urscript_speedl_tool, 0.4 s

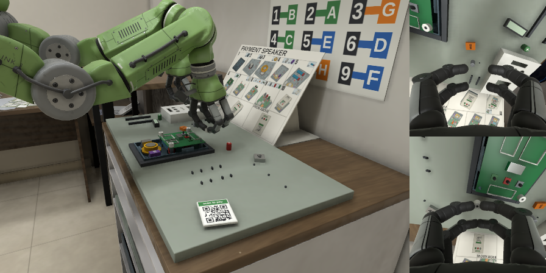R 24 249 689, 16 98 14, -66 1 75, 6, tips 18 -11 130, 18 11 130, -18 5 130, -18 -6 130. L -56 218 861, 15 98 14, -67 0 74, 31, tips 19 24 131, 18 -23 131, -18 -24 131, -18 24 131. Base. Camera 1184, 0 36 93, 100 -1 0

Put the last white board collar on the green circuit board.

speedl(in_tool([0.028, 0.008, 0.006, 0.01, 0.00, -0.02]), a=5) # right
rq_move(255) # right
set_thumb([0.000, 0.000, 0.000]) # right
set_index([0.000, 0.000, 0.000]) # right
set_middle([0.000, 0.000, 0.000]) # right
set_ring([0.000, 0.000, 0.000]) # right
speedl(in_tool([-0.002, -0.001, 0.000, 0.00, 0.00, 0.00]), a=5) # left
rq_move(192) # left
set_thumb([0.000, 0.000, 0.000]) # left
set_index([0.000, 0.000, 0.000]) # left
set_middle([0.000, 0.000, 0.000]) # left
set_ring([0.000, 0.000, 0.000]) # left
set_base([0.000, 0.000, 0.000])
